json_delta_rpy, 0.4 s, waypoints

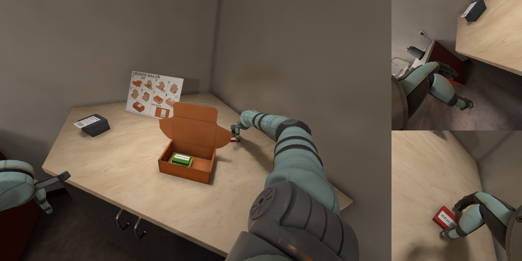R 376 -781 29, 0 0 -100, 72 -70 0, 58, tips 12 4 105, 18 75 106, 3 74 105. L 557 31 121, 0 0 -100, -99 -11 0, 64, tips 13 -1 105, 18 -78 105, 3 -78 105. Base. Head -48 32. Camera 82 -69 557, 53 -63 -57, -74 -67 4

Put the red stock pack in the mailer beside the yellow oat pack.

{"right": {"position": {"x": -1.3, "y": 1.5, "z": -18.0}, "rotation": {"roll": 0.1, "pitch": -0.3, "yaw": 0.4}, "thumb": {"thumb_x": 0.2, "thumb_y": -0.7, "thumb_z": 0.0}, "index": {"index_x": 0.0, "index_y": 0.2, "index_z": 0.0}, "middle": {"middle_x": 0.1, "middle_y": -0.7, "middle_z": -0.2}}, "left": {"position": {"x": -0.1, "y": 0.0, "z": -0.3}, "rotation": {"roll": -0.1, "pitch": 0.0, "yaw": 0.8}, "thumb": {"thumb_x": 0.1, "thumb_y": 0.2, "thumb_z": 0.0}, "index": {"index_x": 0.0, "index_y": -0.2, "index_z": 0.0}, "middle": {"middle_x": 0.1, "middle_y": -0.4, "middle_z": 0.0}}, "base": {"forward": 0.0, "left": -0.1, "turn_left": 0.0}}
